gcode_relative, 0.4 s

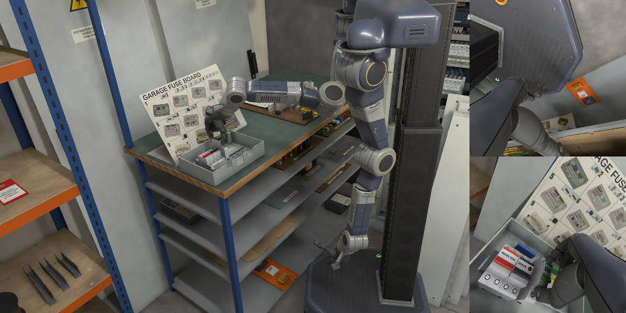R 556 31 972, 1 -2 -100, 85 -53 2, 26, tips 15 18 124, 15 72 125, 6 45 63, -10 43 56, -22 42 51. L 171 93 512, 72 -58 -38, 49 6 87, 96, tips 15 12 123, 21 -106 124, 4 -106 125, -13 -107 122, -28 -104 102. Base. Camera 162 1231 1616, 23 -84 -50, -97 -21 -10

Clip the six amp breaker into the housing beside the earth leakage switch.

T1 G91 G1 X1.2 Y1.9 Z-29.7 A0.0 B0.0 C0.0 S10.5
